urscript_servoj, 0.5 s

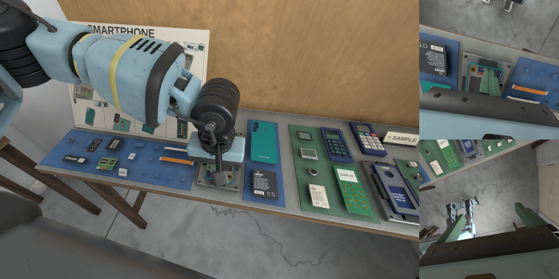R joints 63 131 -4 124 136 -93 22, 284 -408 286, 0 0 -100, 0 -100 0, 110. L joints 136 25 -108 115 -84 72 94, 427 66 27, 1 -2 -100, -10 99 -3, 0. Torso joints 322. Base. Head 16 50. Camera 212 22 415, 62 18 -76, 28 -96 0
servoj([1.0944, 2.2898, -0.0782, 2.1600, 2.3802, -1.6258, 0.3857]) # right
rq_move(0) # right
servoj([2.3801, 0.4313, -1.8858, 2.0104, -1.4650, 1.2640, 1.6338]) # left
rq_move(255) # left
set_torso([0.322])
set_base([0.000, 0.000, 0.0000])
set_head([0.2786, 0.8721])

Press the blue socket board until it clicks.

servoj([1.0817, 2.2897, -0.0717, 2.1518, 2.3797, -1.6250, 0.3838]) # right
servoj([2.3446, 0.4190, -1.9144, 1.9940, -1.4980, 1.2420, 1.6433]) # left
set_torso([0.321])
set_base([0.000, 0.000, -0.0003])
